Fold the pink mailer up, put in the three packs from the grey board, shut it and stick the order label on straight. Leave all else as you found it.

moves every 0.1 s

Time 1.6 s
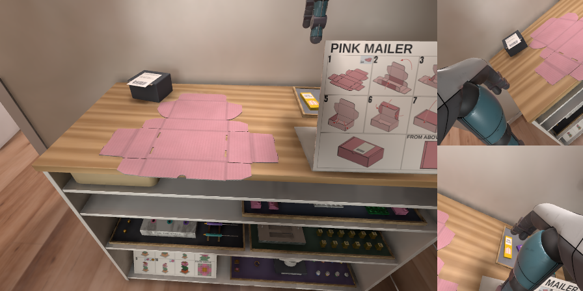C540 R550524379500600501525499597119t521486652i530630654m506630655e624515285 L382544330500600500475500403119t521514652i530370654m506370654e326565235 E514540

hold
E490497
E465490
E430481
E397471
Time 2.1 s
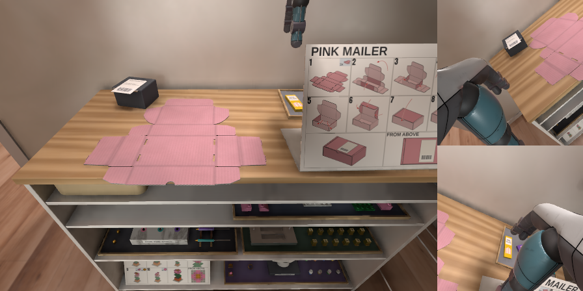C539 R534524384500600501515499599119t521486652i530630654m506630655e618516297 L372545318500600500485500401119t521514652i530370654m506370654e327566217 E509538

E376466
E374465
E390469
E424478
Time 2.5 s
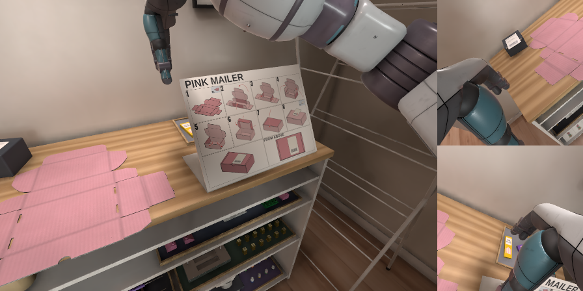C531 R457527381499600500466499594119t521486652i530630654m506630655e572519344 L345548247500600500533500406119t521514652i530370654m506370654e352568137 E480530

hold
hold
hold
hold
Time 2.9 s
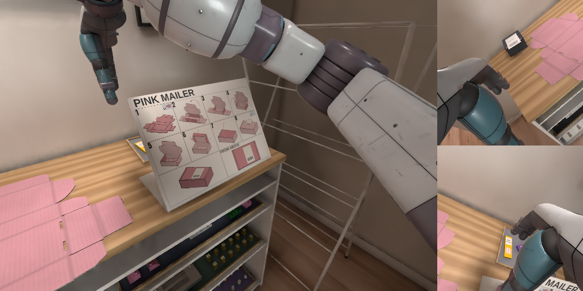C528 R436528373499600500453499588119t521486652i530630654m506630655e554520353 L344549224500600500547500412119t521514652i530370654m506370654e367569116 E472528

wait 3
E508500
E527500
E556499
E588498
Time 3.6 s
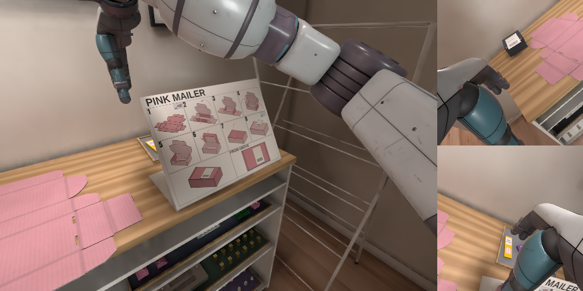C528 R443528376499600500457499590119t521486652i530630654m506630655e560520350 L344549231500600500542500409119t521514652i530370654m506370654e362569122 E475528

E618496
E643495
E662495
E673495
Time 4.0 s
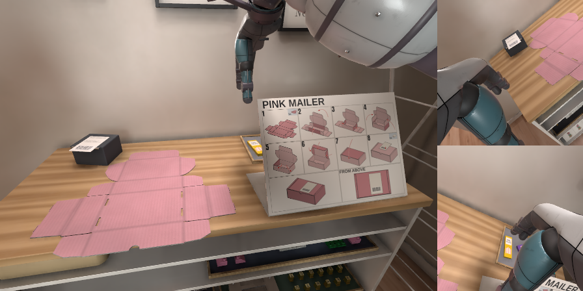C527 R529529383500600501511499599119t521486652i530630654m506630655e615520300 L369549312500600500489500401119t521514652i530370654m506370654e327570210 E506527

E677495
E672495
E660495
E640496
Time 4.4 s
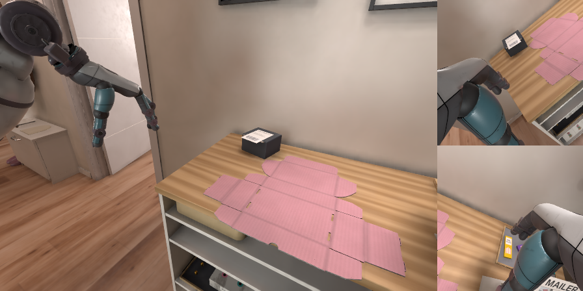C526 R623529327500600501573499568119t521486652i530630654m506630655e634521207 L455550376500600500427500432119t521514652i530370654m506370654e357570326 E547526

E614497
E582498
E549499
hold
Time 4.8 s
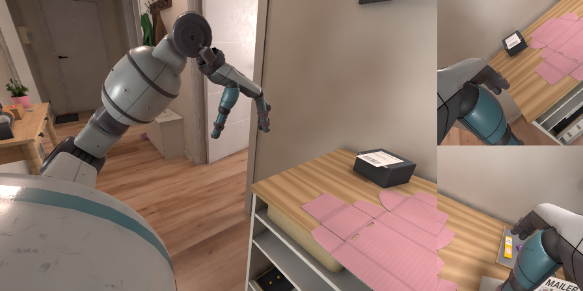C526 R652529269500600501594499534119t521486652i530630654m506630655e615521155 L517550381500600500406500466119t521514652i530370654m506370654e407571374 E570525

hold
hold
hold
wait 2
R500499500 L500499500
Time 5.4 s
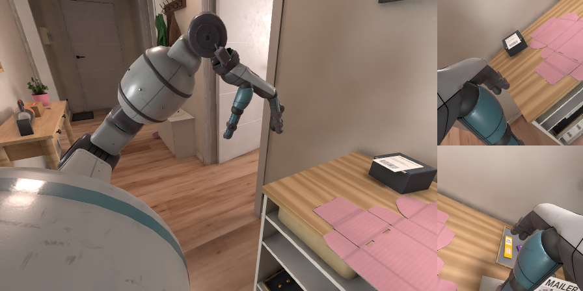C526 R653529265500600501595499531119t521486652i530630654m506630655e613521151 L522550381500600500405500469119t521514652i530370654m506370654e412571377 E572525

R499494500e502508506 L500495500e504500501
R499487500e504511511 L499488500e508498502
R499479500e503509514 L500481500e509492502
R500474500e502502515 L500475500e509485503
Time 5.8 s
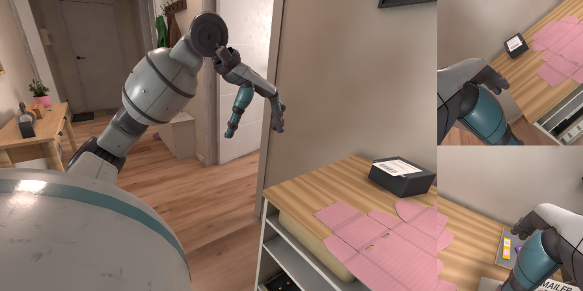C526 R654528265500600501595499531119t521486652i530630654m506630655e615529155 L523550381500600500405500469119t521514652i530370654m506370654e416574378 E572525

R499468500500500499500e501497517 L500469500e510480504
R500471500e500493515 L499470500e508480503
R500474500e499490512 L500473500500500499500e506480502
R500477500e499490510 L500477500e504482501
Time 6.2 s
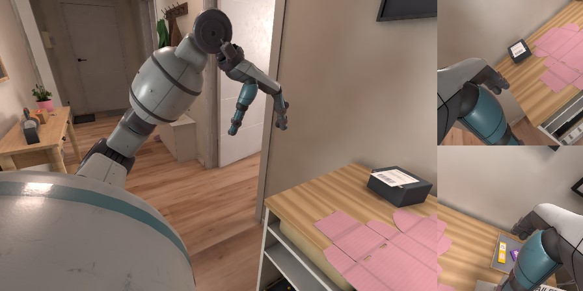C526 R656526266501600501595499531119t521486652i530630654m506630655e617536161 L525548382501600500405501469119t521514652i530370654m506370654e421575380 E572525

R500480500e498490509 L500480500e504483501
R500481500e498490508 L500481500e504483501
R500481500e498491509 L501480499e505483501
R500479500e498491511 L501479499e506482501
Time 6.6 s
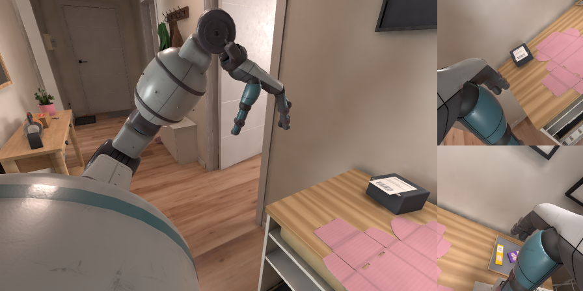C526 R658526266501600501595499531119t521486652i530630654m506630655e618540166 L527548382501600500405501469119t521514652i530370654m506370654e424577381 E572525

R501480501e498492512 L500478500e506482501
R501484501e497496513 L500483501500500501500e506485500
R501491501500500501500e497502513 L501490501e505491499
R501499500e498507510 Le504498499
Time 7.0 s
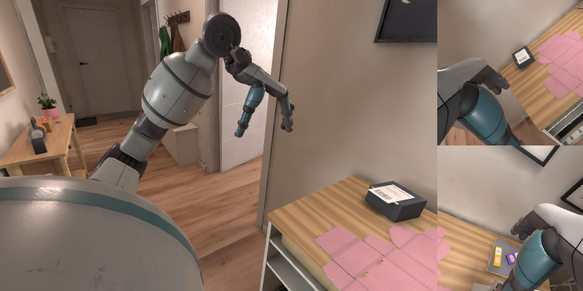C526 R661529267500600501595499531119t521486652i530630654m506630655e620548171 L530550383500600500405500469119t521514652i530370654m506370654e429580382 E572525

Re500507506
hold
hold
hold
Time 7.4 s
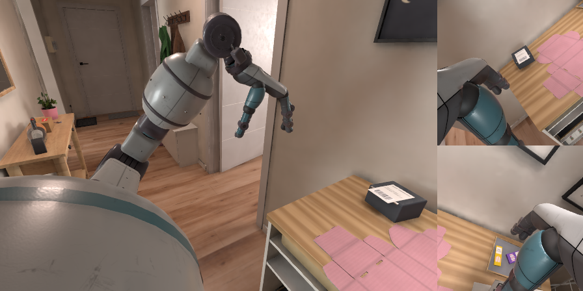C526 R660530267500600501595500531119t521486652i530630654m506630655e619549172 L529550383500600500405500469119t521514652i530370654m506370654e429580382 E572525

hold
Li499500500m500504500
Li497500500m500529496
L500500500i494500499m501562475
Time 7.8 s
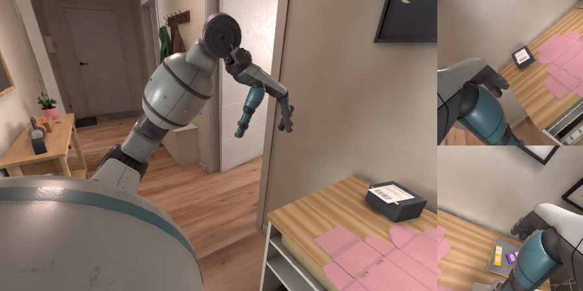C526 R660530267500600501595499531119t521486652i530630654m506630655e619549172 L529550383500600500405500469118t521514652i529370654m506379654e429580382 E572525

Li493500499m502563452
Lm502541448
Lm502516468
Lm501504489
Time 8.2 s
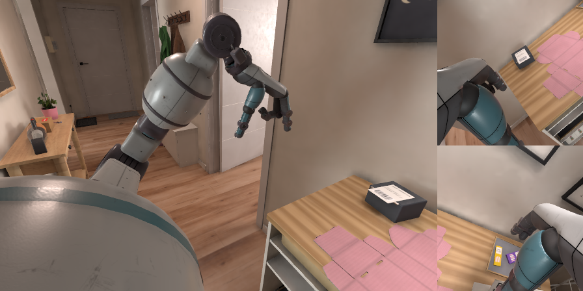C526 R660529267500600501595499531119t521486652i530630654m506630655e619549172 L529550383500600500405500469086t521514652i522371653m508444600e430580382 E572525

Lm500502493
hold
hold
hold
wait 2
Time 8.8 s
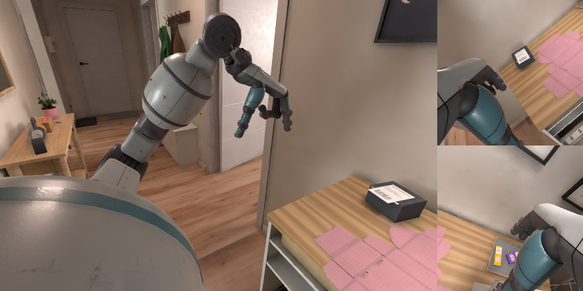C526 R660529267500600501595499531119t521486652i530630654m506630655e619549172 L529550383500600500405500469085t521514652i522371653m508446593e429580382 E572525

Ri498500500m500488500
Ri495500500m500458491
Ri493500499m501433464
Ri494500499m503441446
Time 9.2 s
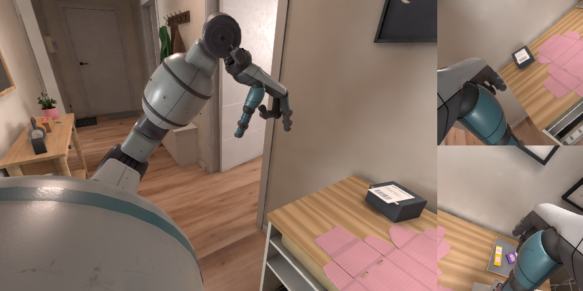C526 R660529267500600501595499531101t521486652i525629653m507586643e619549172 L529550383500600500405500469085t521514652i522371653m508446593e429580382 E572525

Rm501469455
Rm501491474
Rm501498489
hold
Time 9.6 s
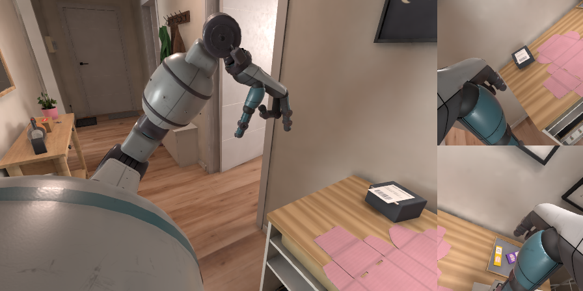C526 R660529267500600501595499531085t521486652i522629653m508554594e619549172 L529550383500600500405500469085t521514652i522371653m508446593e429580382 E572525

hold
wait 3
B500501500
B500503500
B499507499
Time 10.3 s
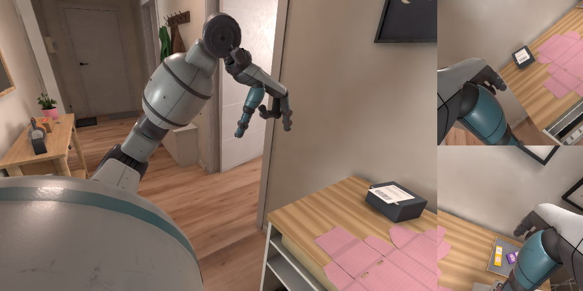C526 R660529267500600501595499531085t521486652i522629653m509554593e619549173 L529550383500600500405500469085t521514652i522371653m508446593e429580382 E572525

B499512498
B498517497
B498522497
B497525497
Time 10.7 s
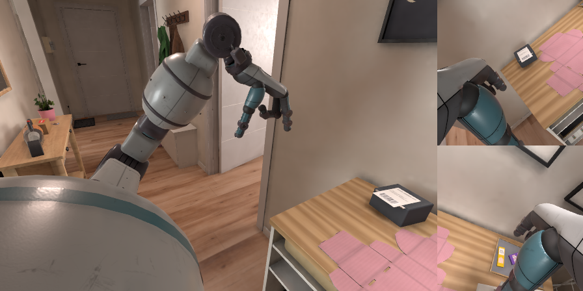C526 R660529267500600501595499531085t521486652i522629653m509554593e619549173 L529550383500600500405500469085t521514652i522371653m508446593e429580382 E572525

B497529497
B497532496
B497535495
B497537495
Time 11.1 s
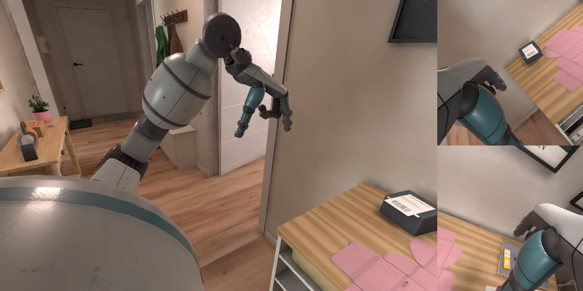C526 R660529267500600501595499531085t521486652i522629653m509554593e619549173 L529550383500600500405500469085t521514652i522371653m508446593e429580382 E572525

B497538495
B496540495
B496541495
B496542495
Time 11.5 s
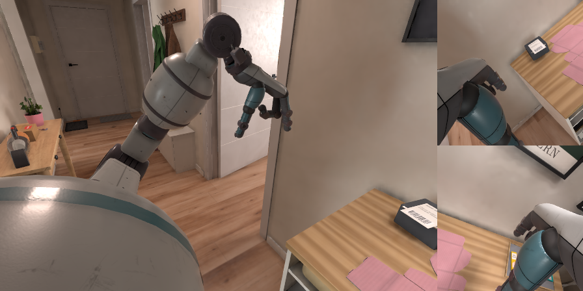C526 R660529267500600501595499531085t521486652i522629653m509554593e620549171 L529550383500600500405500469085t521514652i522371653m508446593e430580380 E572525

B496542495
B496541494
B496540495
B497538495
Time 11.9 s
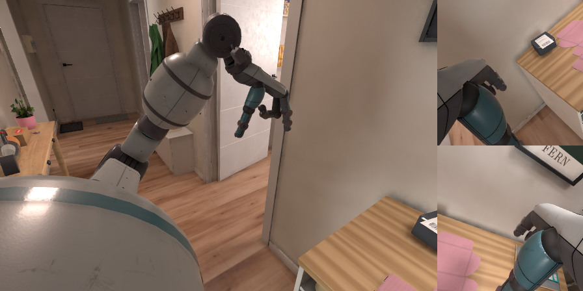C526 R660529267500600501595499531085t521486652i522629653m509554593e620549171 L529550383500600500405500469085t521514652i522371653m508446593e430580380 E572525

B497536496
B497533495
B497531496
B497528496
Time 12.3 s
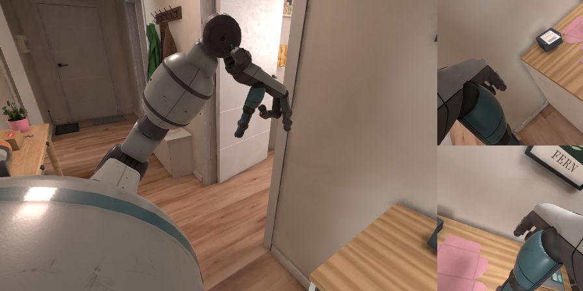C526 R660529267500600501595499531085t521486652i522629653m509554593e620549171 L529550383500600500405500469085t521514652i522371653m508446593e430580380 E572525

B498524497
B498519497
R501500499 B499515498
B499511499
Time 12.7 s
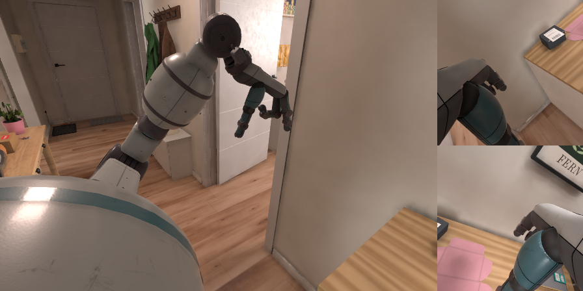C526 R660529267500600501595499531085t521486652i522629653m509554593e620549172 L529550383500600500405500469085t521514652i522371653m508446593e430580381 E572525

B499507500
hold
hold
hold
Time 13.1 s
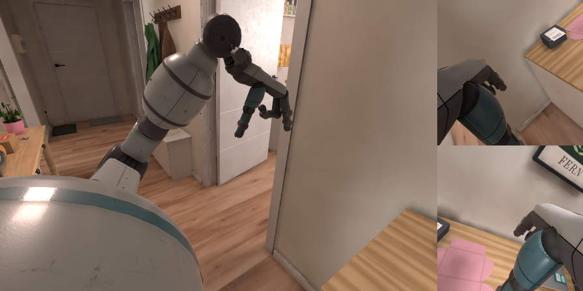C526 R660529267500600501595499531085t521486652i522629653m509554593e619549172 L529550383500600500405500469085t521514652i522371653m508446593e430580381 E572525

hold
hold
hold
hold
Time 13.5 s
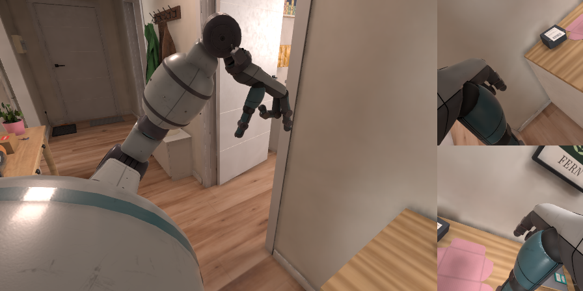C526 R660529267500600501595499531085t521486652i522629653m509554593e619549172 L529550383500600500405500469085t521514652i522371653m508446593e429580381 E572525

hold
hold
hold
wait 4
E498500
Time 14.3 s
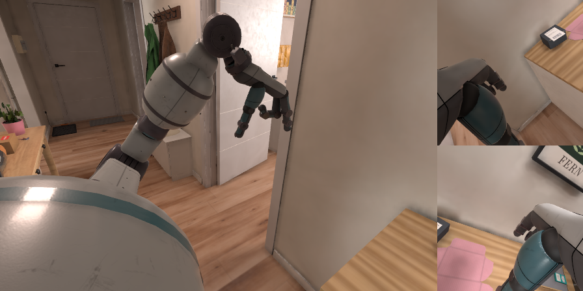C526 R660529267500600501595499531085t521486652i522629653m509554593e619549172 L529550383500600500405500469085t521514652i522371653m508446593e429580382 E572525

E484503
E459509
E425516
E392524
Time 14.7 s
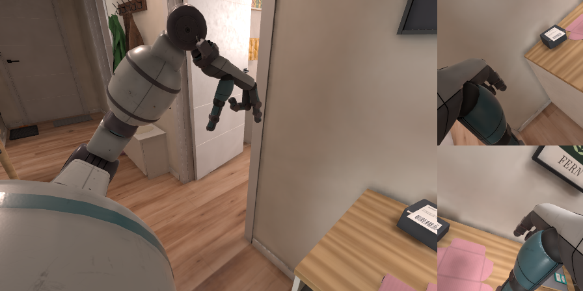C528 R651529294500600501588499547085t521486652i522629653m509554593e627548194 L502549386500600500411500454085t521514652i522371653m508446593e404580367 E562527

E364530
E346534
E340536
E346534
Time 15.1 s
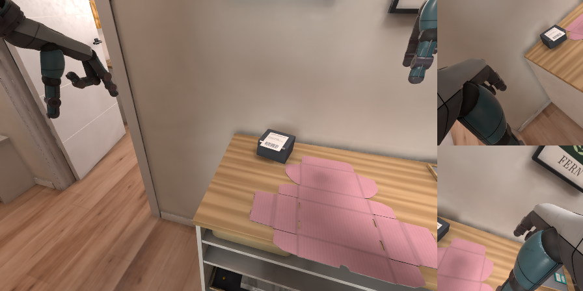C535 R586526370500600501546499589085t521486652i522629653m509554593e623545274 L411546360500600500454500411085t521514652i522371653m508446593e341577289 E527535

E364530
E391524
E427516
hold
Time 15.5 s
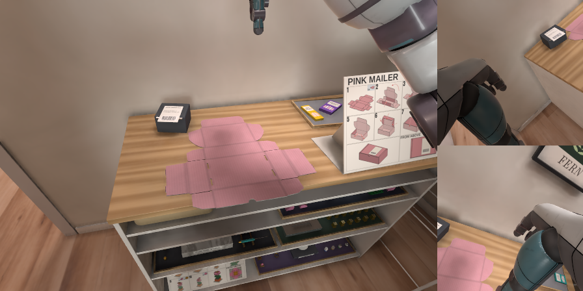C541 R517523395499600501503499600085t521486652i522629653m509554593e592543324 L363544311500600500496500400085t521514652i522371653m508446593e331575216 E502540

hold
hold
hold
hold
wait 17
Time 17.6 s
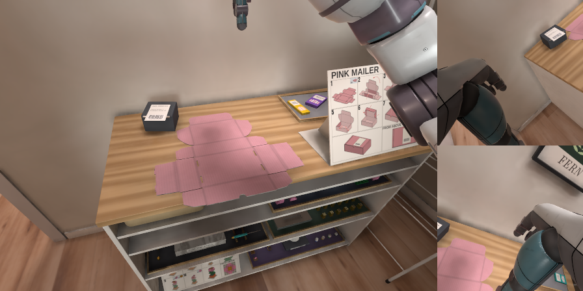C541 R511523395499600501500499600085t521486652i522629653m509554593e588543327 L360544306500600500500500400085t521514652i522371653m508446593e331574210 E500541

R498513490499494499500t500501500i499492502e515500495 L509506515499499493500t500499500i500508502
R497527480498488497500t500504501i500488502e530499489 L519511531498499485500t500495501i500512502
R502538475499484497500t500508501i500486501e546497482 L528515541498498480500t500492501i500514501
R507540477500483498500t500510501i500488500e548503479 L531514543500497480500t500490501i500512500
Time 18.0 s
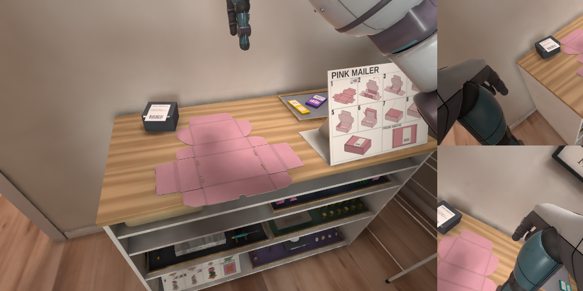C541 R511534388503600500484500599072t522492653i522615654m509554593e598542323 L369548318520598498502497400072t522507653i522385654m508446593e330571212 E500541

R512543477502483499500t500511500i500490500e544517478 L533516542502496481500t500490500i500510500
R513542478503484499500t500510500i500490499 L535515541505496483500t500490500i500510499
R515543480504484499500t499510500i500489493 L536516539506495484500t500490500i500510493
R516542482504484499500t499511500i501489487 L538516538508494485500t500489500i501511488
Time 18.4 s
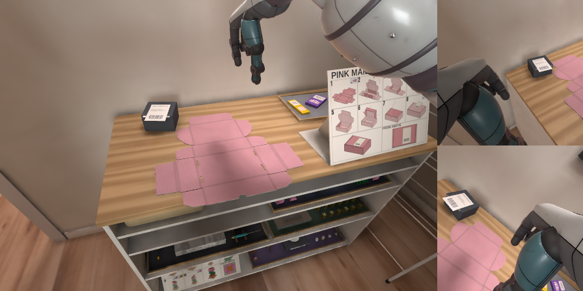C541 R515548381505600506465497594054t522504653i522603652m509554593e614551315 L381554332539592503506500400054t522496653i522397652m508446593e329567214 E500541

R518542483504483500500t500510497i502491484 L541516536509494487500t500490497i502509484
R518541484504484500500t501511491i501497492e533537469 L543517533511494489500t501489491i501504492
R520541484504484501500t503511484i502497494 L545518531512494490500t502489483i501503493
R519540485504484501500t503509483i501498497 L546519529513494492500t502491483
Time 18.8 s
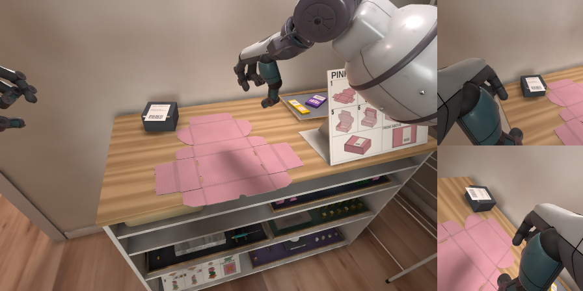C541 R523567374503599514443490581033t524521641i524593637m509554593e627565303 L400561348553583519516512402032t524479641i524407637m508446593e329566216 E500541

R520539487503483501500t501504491 L548520526514495494500t501496491i501502497
R519538488503484501500t500501499 L548520522514496496500t499499500
R516530491502488501500t499503502i500496499m500500498 L539517515512498498500t500497502i501504499m501500498e497480509
R511521494501491501500t500502498i500500499m500500499 L528512510509500500500t500498498i500501500m501500500e497473509
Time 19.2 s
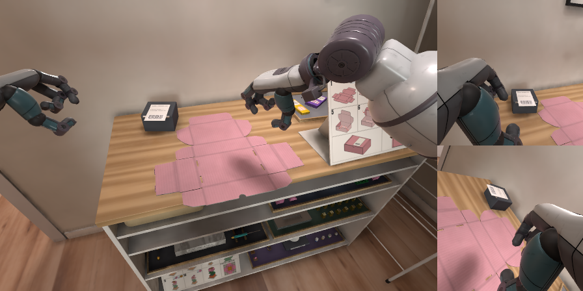C541 R530580370499598519428487568028t524524637i525590635m509554592e638573289 L417567356555576534521527406027t524476637i525410635m509446592e327559219 E500541

R507514496501493501500t500502499i500498499 L520510506506500500500t500498499i500502500m500500499e498481508
R506513497501494501500t501500497i500502500m500500501 L518509505505500500500t500500497i499498500m500500501
R507515496501494500500t500499498 L519510505505500500500
R511520496500491501500 L528515507508502502500
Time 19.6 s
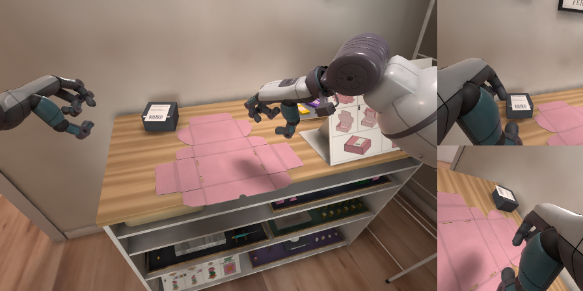C541 R533586369497598520422485561028t524525633i525591635m509554593e642575283 L424571359554574540521534408027t524475634i525408635m509446593e328559224 E500541

R515529494500487501500 L540524507510504505500
R520534493500484502500 L549530505511506508500
R520535492500483502500 L550531502511509510500
R520532494499483502500 L546530498509512511500
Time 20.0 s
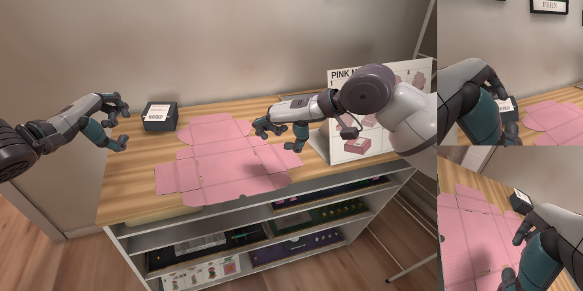C541 R539599366491598519411484543028t524524633i525592635m509554593e648578274 L443583360550574545507549413028t524475633i525408635m509446593e337586233 E500541

R518531494498483502500 L539530495507513512500
R517529496498484502500e504505490 L533528493505514512500
R516529497497484502500e500507495 L529527492503515512500
R516528498495484501500e496508501 L526525491501516512500
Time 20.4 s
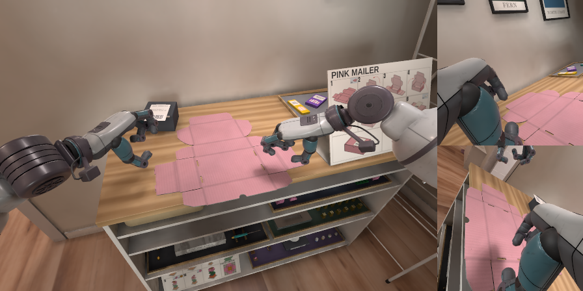C541 R546609364486598515405482525028t524524633i525592635m509554593e650581269 L455593358546578542485554417028t524475633i525408635m509446593e341591240 E500541

R515526499494484501500e492509506 L524525490500516513500
R513524500494484500500 L521524490499516513500
R511522500494484500500 L519523490498516512500
R508515500495489500500 L517521489498516511500
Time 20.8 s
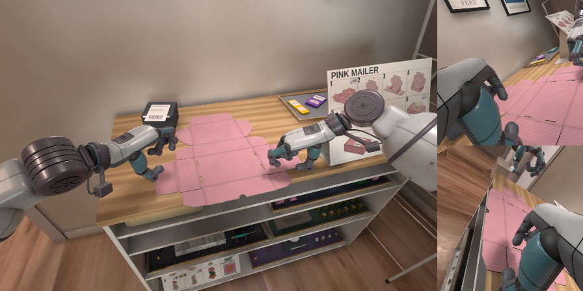C541 R551620363482598502402482502028t524524633i525592635m509554593e646585272 L465604353538587531455547424028t524475633i525408635m509446593e341587247 E500541

R504507500497495500500 L516521488497516512500
L515519488497516512500
L515519488496516512500
L514520488496516512500
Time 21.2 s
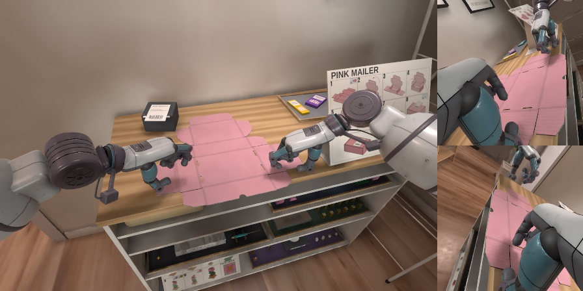C541 R552621363483598500402483501028t524524633i525592635m509554593e645586273 L470613348529593521433535435028t524475633i525408635m509446593e343585255 E500541

L513520489495515512500
L512519489495515512500
L512518488495515512500
L509513491496511508500
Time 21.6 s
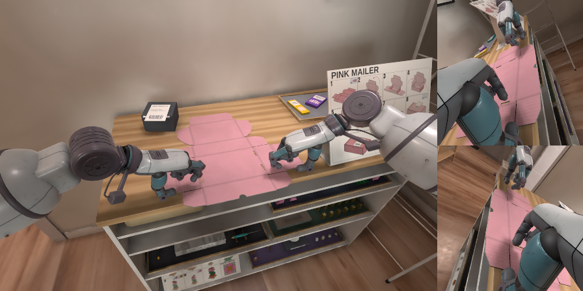C541 R552621363483598500402483501028t524524633i525592635m509554593e645586273 L475621343516598510416519449028t524475633i525408635m509446593e347585264 E500541

L504506496497506504500
hold
L500499500500500500500
hold
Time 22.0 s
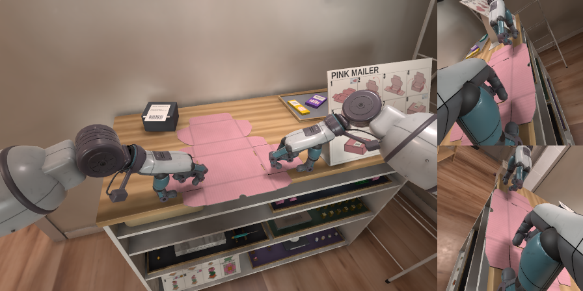C541 R552621363483598500402483501028t524524633i525592635m509554593e645586273 L475621342515599508414517452028t524475633i525408635m509446593e349586266 E500541

hold
R499506500500500499500 L501507500499500501500
R497512500500500498500 L502514499499500502500e503502503
R496516500500500497500 L502518499499499503500
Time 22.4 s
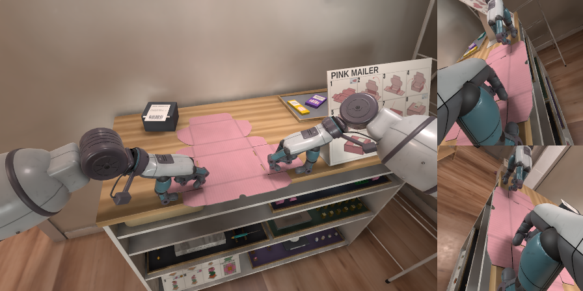C541 R551624363484599500401484501028t524524633i525592635m509554593e645586273 L476625342513599508414515451028t524475633i525408635m509446593e350586267 E500541

R497515500500500497500 L502515500499499502500
R498513499 L501513500
R499511499500500499500 L501511500499500501500
R500506500
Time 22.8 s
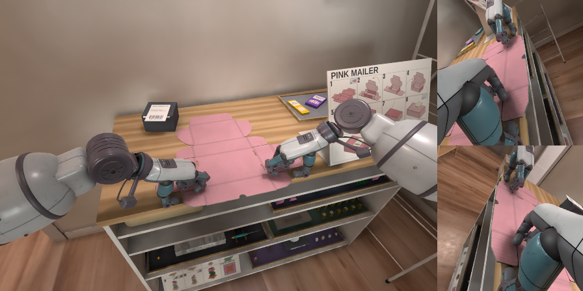C541 R551628363487599500401487501028t524525632i525592635m509554593e644588274 L476629342512599507414513450027t524474632i525408635m509446593e351588268 E500541

L501507501t500501501
Lt501502502
Rt502499502 L501506501
hold
R498504500 L502505501t501503503
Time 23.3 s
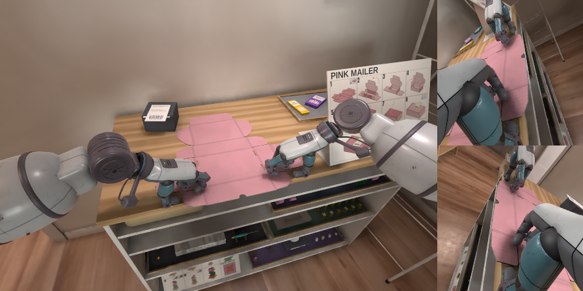C541 R551628363488599500401488501028t524525632i525592635m509554593e644588275 L476629342510599506414512450027t524474632i525408635m509446593e351588269 E500541

R495504499 L505505502
R492504499t502499502 L508504503t501503503
R490504499t501499502 L510505503
R491504499 L510505503
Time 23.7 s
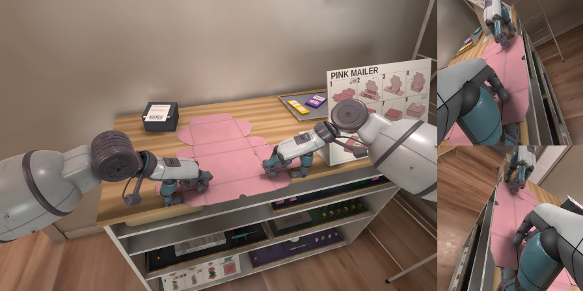C541 R549628363488599500401488501028t525525633i525592635m509554593e643588275 L478628343510599506414512450029t523477633i525408635m509446593e353589271 E500541

R491505498 L509504503t502501502
R492505498500500499500 L508505502500500500500t502500502
R492507499499500495500 L508507502498500503500t502498501
R493508500499500492500 L507508502496500506500
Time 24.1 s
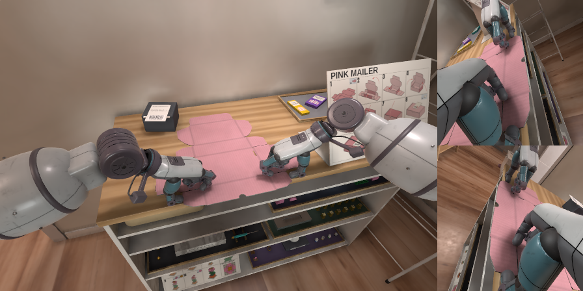C541 R547628363492600501400492500031t523522635i525592635m509554593e642588277 L480628344508600505413509451032t522479635i525408635m509446593e355590274 E500541

R495507500499500491500t502503499e496494511 L505508502495500508500t503496499
R495505500500500489500e495492513 L505506502494499510500t504495498
R496503500500500485500t502504498e492490518 L505503502492499513500t504494498
R496501499500500482500t501504498i500500501 L505501501491499516500t502495498i500501501
